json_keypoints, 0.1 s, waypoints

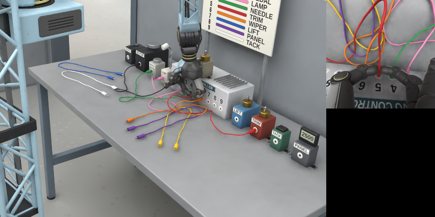R 772 -42 42, 13 -2 -99, 10 99 -1, 6, tips 0 -19 157, 30 126 156, 0 10 160, -30 126 155. Camera -596 -1159 866, 65 61 -45, 70 -72 4
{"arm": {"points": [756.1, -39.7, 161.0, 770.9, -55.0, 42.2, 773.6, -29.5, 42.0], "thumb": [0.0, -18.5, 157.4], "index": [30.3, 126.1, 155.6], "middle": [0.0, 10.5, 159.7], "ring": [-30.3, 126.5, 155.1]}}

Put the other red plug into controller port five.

{"arm": {"points": [760.5, -40.0, 160.4, 777.7, -52.4, 41.8, 779.5, -32.5, 41.7], "thumb": [0.0, -6.4, 150.8], "index": [30.3, 126.6, 155.3], "middle": [0.0, -11.2, 144.4]}}
